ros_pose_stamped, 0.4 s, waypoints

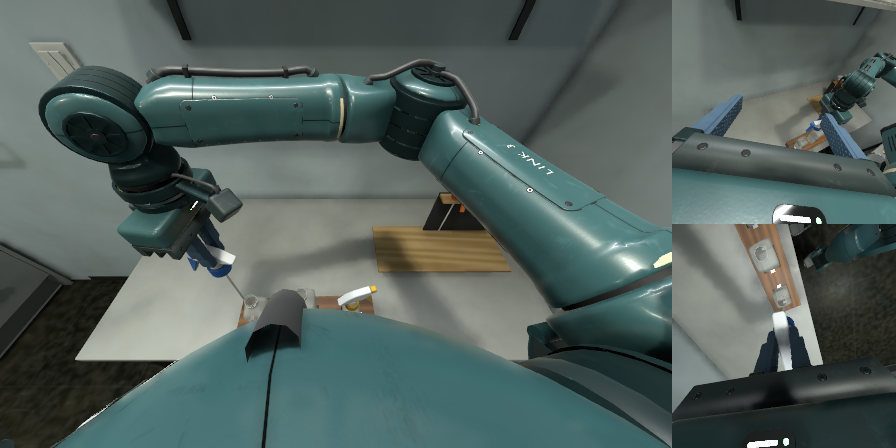R 330 137 363, 0 1 -100, -95 31 1, 16. L 343 399 619, 65 -63 -42, -70 -71 -2, 110. Base. Head -11 50. Camera 105 -15 657, 64 -13 -76, -19 -98 0
right_pose: {position: {x: 0.3298, y: 0.1372, z: 0.3629}, orientation: {x: -0.588, y: 0.809, z: 0.005, w: 0.001}}
right_gripper: {position: 0.0163}
left_pose: {position: {x: 0.3429, y: 0.3987, z: 0.6194}, orientation: {x: 0.779, y: -0.324, z: 0.499, w: 0.198}}
left_gripper: {position: 0.1100}
base: {forward: 0.0000, left: 0.0000, turn_left: 0.000}
head: {pan: -0.196, tilt: 0.866}

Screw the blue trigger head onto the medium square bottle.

right_pose: {position: {x: 0.3343, y: 0.1322, z: 0.2612}, orientation: {x: -0.684, y: 0.729, z: 0.003, w: 0.001}}
right_gripper: {position: 0.0007}
left_pose: {position: {x: 0.3426, y: 0.3991, z: 0.6196}, orientation: {x: 0.779, y: -0.324, z: 0.499, w: 0.198}}
base: {forward: -0.0001, left: 0.0002, turn_left: 0.000}
